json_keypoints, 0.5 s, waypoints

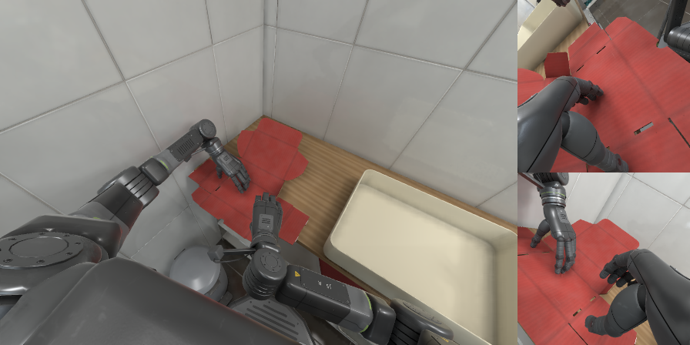R 327 139 910, 44 24 -87, 85 19 48, 60, tips 15 9 124, 22 84 125, 4 84 125, -12 85 122, -27 87 109. L 459 309 815, 1 -4 -100, 24 97 -3, 96, tips 15 13 123, 21 -105 124, 4 -108 125, -13 -107 122, -28 -104 102. Base. Head 22 50. Camera 61 30 1449, 59 24 -77, 38 -93 0
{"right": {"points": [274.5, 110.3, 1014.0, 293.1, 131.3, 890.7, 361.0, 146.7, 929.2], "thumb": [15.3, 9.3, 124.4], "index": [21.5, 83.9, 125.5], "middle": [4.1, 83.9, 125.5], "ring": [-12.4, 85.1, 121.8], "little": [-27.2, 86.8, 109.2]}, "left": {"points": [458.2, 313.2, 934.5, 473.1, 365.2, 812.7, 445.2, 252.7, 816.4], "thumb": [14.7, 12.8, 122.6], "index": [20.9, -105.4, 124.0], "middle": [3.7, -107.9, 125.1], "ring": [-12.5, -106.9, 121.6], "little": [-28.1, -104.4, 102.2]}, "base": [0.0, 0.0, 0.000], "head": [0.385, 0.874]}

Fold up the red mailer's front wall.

{"right": {"points": [231.1, 172.7, 941.8, 265.8, 188.0, 821.2, 325.0, 214.4, 868.0], "thumb": [15.3, 9.1, 124.4], "index": [21.6, 84.0, 125.5], "middle": [4.0, 83.9, 125.5], "ring": [-12.4, 85.4, 121.8], "little": [-27.1, 87.4, 109.3]}, "left": {"points": [457.7, 310.6, 921.7, 470.8, 362.8, 801.4, 445.6, 256.4, 802.1], "thumb": [14.8, 5.2, 124.5], "index": [21.0, -105.5, 123.9], "middle": [1.7, -96.2, 127.3]}, "base": [0.0, 0.1, 0.000], "head": [0.387, 0.874]}
